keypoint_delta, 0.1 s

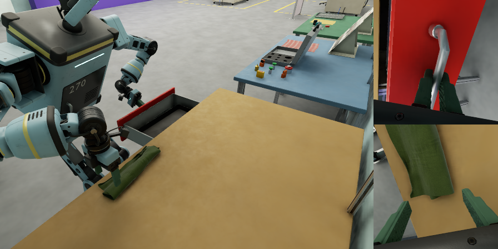R -256 560 504, 0 100 -1, 82 -1 -57, 80. L -255 730 1191, 73 47 -49, -38 88 27, 12. Base. Camera 1438, 0 58 81, 100 1 0

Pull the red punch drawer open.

R499500499501500501501500501 L497498496490519505507480492 B500500500
